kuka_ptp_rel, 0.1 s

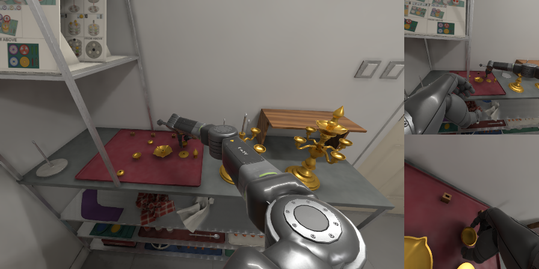R joints 77 37 -84 36 49 -66 76, 633 -526 35, 0 0 -100, 40 -92 0, 31, tips 15 15 124, 15 78 125, 6 44 74, -10 40 66, -22 39 60. L joints 82 56 -55 101 122 -62 17, 438 124 365, -30 -63 -71, -78 59 -20, 40, tips 15 -20 124, 21 -74 125, 4 -74 125, -12 -75 122, -27 -77 109. Torso joints 324. Base. Head -47 33. Camera 64 -66 584, 56 -61 -56, -73 -68 2

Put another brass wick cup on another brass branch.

R: GRIP(25.3)
R: SET_thumb({thumb_x 0.1, thumb_y 1.2, thumb_z 0.0})
R: SET_index({index_x 0.2, index_y -2.3, index_z 0.2})
L: GRIP(39.6)
